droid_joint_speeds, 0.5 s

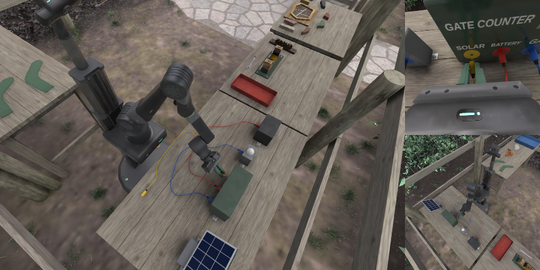R joints -19 46 104 39 -22 -25, 601 73 54, 75 0 -66, 0 -100 0, 12. Torso joints 482. Base. Camera 667 -315 1087, -24 44 -86, 83 56 5

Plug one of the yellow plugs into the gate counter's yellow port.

[0.03, 0.03, -0.10, 0.06, 0.05, -0.10, 1.00, 0.000, 0.000, 0.000, 0.000]
